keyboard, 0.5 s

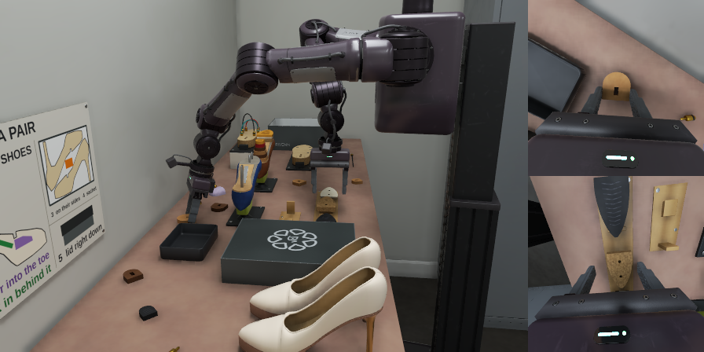R 185 429 1252, 0 100 0, -99 0 16, 76. L -220 475 1187, -27 96 -7, -27 -1 96, 49. Base. Camera 507, -1 29 96, 100 2 0

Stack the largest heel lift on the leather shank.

L> d26 r107 w2 q24 x8
